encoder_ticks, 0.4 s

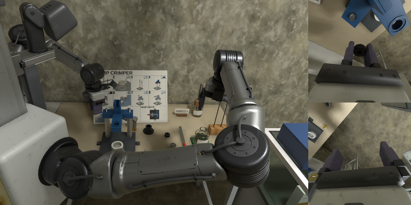R joints 148 67 -130 96 112 -103 24, 445 -468 359, 0 0 -100, 0 -100 0, 94. L joints 118 21 -108 117 111 -72 59, 398 29 215, 0 0 -100, -49 -87 0, 28. Torso joints 256. Base. Camera -232 -535 763, 78 35 -52, 44 -90 6
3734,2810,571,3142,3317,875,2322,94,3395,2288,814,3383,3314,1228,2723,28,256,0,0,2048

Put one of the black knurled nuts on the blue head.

3734,2810,571,3142,3317,875,2321,94,3398,2188,901,3123,3389,1089,2392,0,256,0,0,2048
